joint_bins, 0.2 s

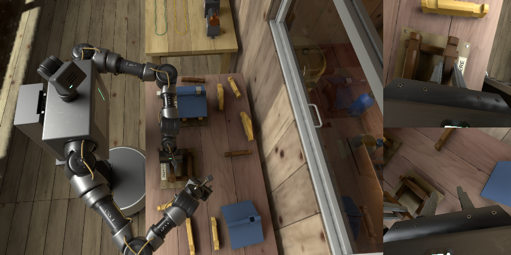R joints 63 62 -63 110 -61 -9 -96, 550 -313 135, 40 41 -82, 71 -70 0, 47. L joints 82 -13 -103 86 -54 -9 -88, 402 -202 64, -2 -42 -91, -100 6 -1, 22. Torso joints 762. Base. Camera 428 -644 1428, 7 44 -90, 99 -13 1

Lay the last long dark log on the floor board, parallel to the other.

128 128 128 128 128 128 128 109 124 127 125 123 131 129 124 0 128 128 128 128
